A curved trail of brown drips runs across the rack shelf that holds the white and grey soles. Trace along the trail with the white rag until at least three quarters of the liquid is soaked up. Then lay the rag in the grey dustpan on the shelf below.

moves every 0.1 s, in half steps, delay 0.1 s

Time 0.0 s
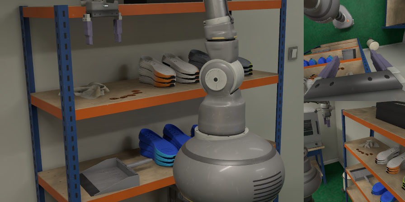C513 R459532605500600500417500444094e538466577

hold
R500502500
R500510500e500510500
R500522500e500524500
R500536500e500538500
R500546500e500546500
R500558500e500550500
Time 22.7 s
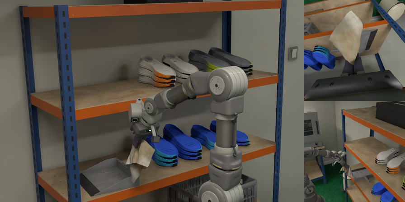C513 R480641658466581548418500443006e554561570

R467622542496500498500
R465618548496500498500
R456608555
R443580572502500500500
R428548589506500504500
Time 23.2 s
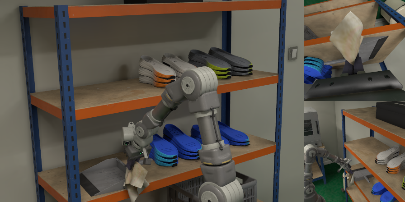C513 R471667669469584545418500443006e534564589

R419520601510500507500
R415508604511500509500
R415502602511500509500
R419504599512500507500
R436518580506500504500
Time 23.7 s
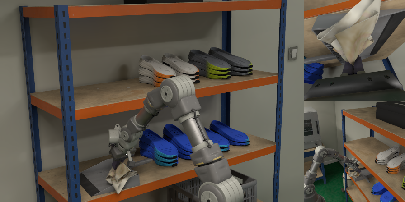C513 R454671690465579550418500443006e518574606

R454536555
R474550530498500500500
R487552515496498498500
R494536506
R498516502498500498500
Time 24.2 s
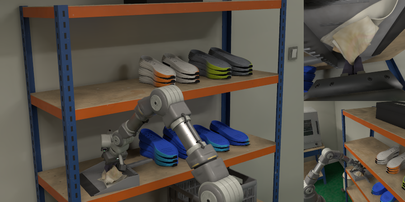C513 R446681700465579550418500443006e510584617

hold
R500498498
hold
hold
hold
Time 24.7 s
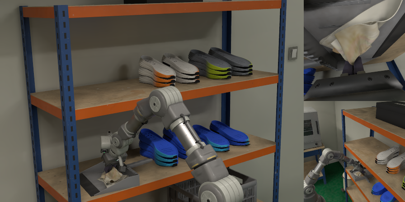C513 R446682700466580550418500443006e509585618

R500500500500500500540
R500500500500500500540
R500500500500500500540
R500498500500500500540
R500498500500500500528
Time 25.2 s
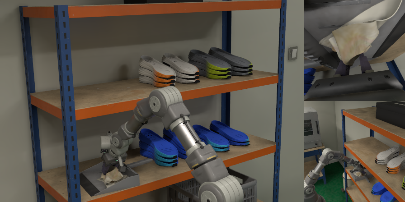C513 R446682700466580550418500443043e508585618

hold
hold
hold
R507488490502500502508
R518466477504500504500
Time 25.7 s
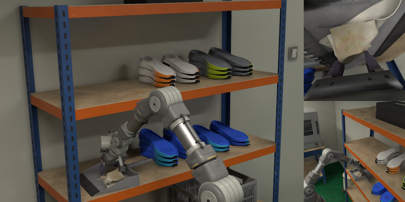C513 R446682700466580550418500443068e508585618

R537446456506498504509
R557438434
R572450417500500500503
R581468403494500496500
R585488396490500493503
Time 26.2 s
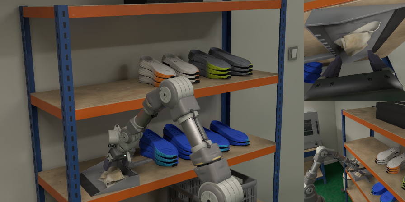C513 R456671688464578552418500443080e517575607

R587496394489500491500
R583498401489500491500
R570498415491500491500
R548500441492500493500
R526500468
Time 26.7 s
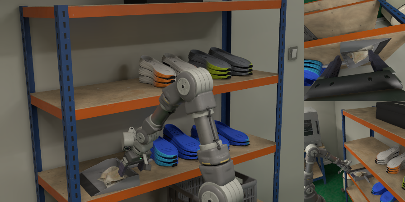C513 R473670667468583546418500442083e531565592

R509502489496500498503
hold
hold
hold
hold
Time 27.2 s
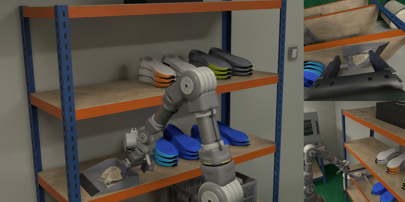C513 R475670664469584544418500442086e533564589

hold
hold
hold
hold
hold
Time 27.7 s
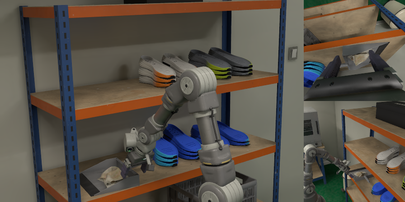C513 R475670664469584544418500442086e533564589

hold
hold
hold
hold
hold
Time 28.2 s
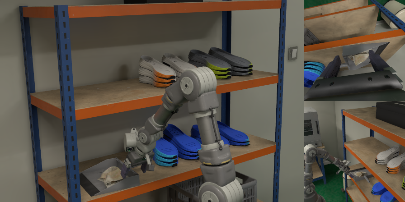C513 R475670664469584544418500442086e533564589

hold
hold
hold
hold
hold
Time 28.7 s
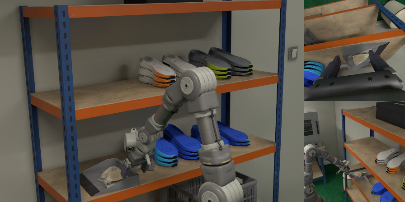C513 R475670664469584544418500442086e533564589

done
